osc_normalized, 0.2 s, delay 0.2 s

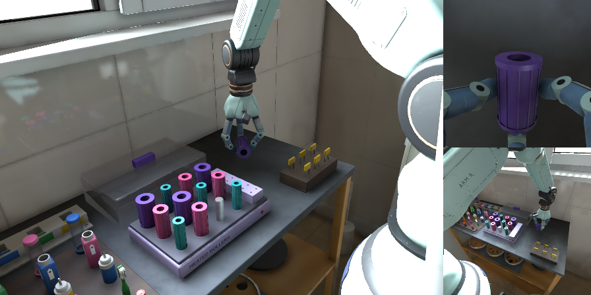R 508 -184 828, 1 0 -100, 93 36 1, 29, tips 0 -26 146, 23 15 146, -12 7 142. Base. Camera -95 445 1272, 66 -60 -46, -69 -72 -5

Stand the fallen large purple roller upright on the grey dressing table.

[-0.025, 0.010, -0.044, 0.003, 0.001, -0.021, 0.82, 0.000, 0.000, 0.000, 0.000, 0.000, 0.000, 0.000, 0.000, 0.000, 0.000, 0.000, 0.000]
